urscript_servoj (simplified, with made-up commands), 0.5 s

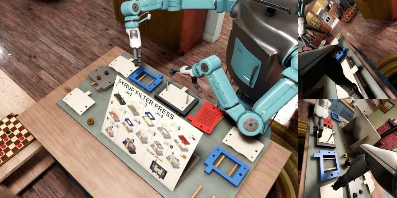R joints 91 40 -60 69 100 -82 -46, 618 -229 166, 0 0 -100, 30 95 0, 96, tips 15 -12 123, 21 106 124, 4 106 125. L joints 63 15 -56 116 47 -87 11, 446 -34 83, 6 3 -100, -42 91 0, 96, tips 15 35 108, 21 -129 107, 4 -129 109. Torso joints 203. Base. Camera 885 659 1012, -20 -58 -79, -93 37 -3
right: servoj([1.5939, 0.6985, -1.0413, 1.1978, 1.7461, -1.4347, -0.8093])
right: rq_move(0)
right: set_thumb([0.015, -0.012, 0.123])
right: set_index([0.021, 0.106, 0.124])
right: set_middle([0.004, 0.106, 0.125])
left: servoj([1.1050, 0.2655, -0.9837, 2.0311, 0.8272, -1.5180, 0.1939])
left: rq_move(0)
left: set_thumb([0.015, 0.035, 0.108])
left: set_index([0.021, -0.129, 0.107])
left: set_middle([0.004, -0.129, 0.109])
set_torso([0.203])
set_base([0.000, 0.000, 0.0000])

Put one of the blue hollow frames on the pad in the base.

left: servoj([1.1031, 0.3854, -0.9129, 2.0916, 1.0035, -1.5055, 0.0425])
left: set_thumb([0.015, 0.022, 0.117])
left: set_index([0.021, -0.113, 0.120])
left: set_middle([0.004, -0.112, 0.122])
